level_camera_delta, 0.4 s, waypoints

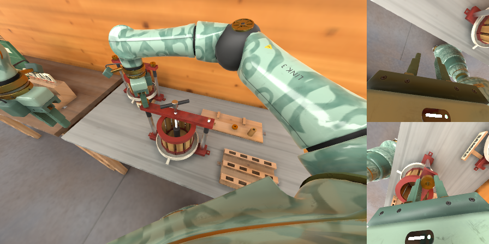R -159 340 381, -1 100 0, -35 0 94, 31. L -391 299 237, 0 100 0, 100 0 -10, 36. Base. Camera 1393, 0 78 62, 100 0 0

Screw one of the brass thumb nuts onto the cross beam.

R500501500499549500469 L500500500 B500500500
